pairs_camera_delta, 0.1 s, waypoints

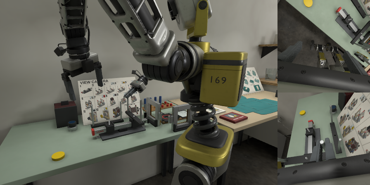R -74 22 1000, -71 67 -23, -47 -21 86, 9. L -185 -11 574, 4 87 49, 59 -41 69, 110. Base. Camera 450, -1 -97 -24

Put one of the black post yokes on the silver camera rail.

R: position x=+1 y=-2 z=-2 rotation rx=-0.2 ry=+0.4 rz=+0.1 grip=-9 | L: position x=+0 y=+0 z=-1 rotation rx=+0.4 ry=-0.5 rz=+0.0 | base forward=+0 left=+0 turn_left=+0.0
